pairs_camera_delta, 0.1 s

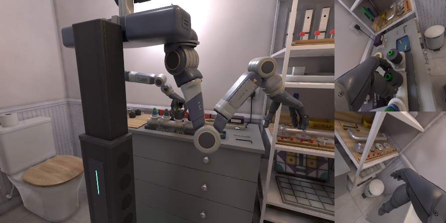R 426 50 633, 0 97 24, 100 0 2, 96, tips 15 -12 123, 21 106 124, 4 106 125, -13 107 122, -28 104 102. L 74 10 1089, 0 97 24, -100 2 -7, 45, tips 16 -16 124, 24 -76 126, 6 -76 125, -10 -40 59, -21 -40 54. Base. Camera 388, -1 -97 -24

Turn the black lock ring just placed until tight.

R: position x=-1 y=+0 z=+0 rotation rx=+0.0 ry=+0.0 rz=-0.1 | L: position x=-1 y=+0 z=+0 rotation rx=-0.4 ry=+16.4 rz=+4.3 grip=-15 thumb thumb_x=+1 thumb_y=-13 thumb_z=-2 index index_x=-1 index_y=+9 index_z=-1 middle middle_x=+0 middle_y=+8 middle_z=-2 ring ring_x=+0 ring_y=-1 ring_z=-2 little little_x=+0 little_y=+0 little_z=-1 | base forward=+0 left=+0 turn_left=+0.0
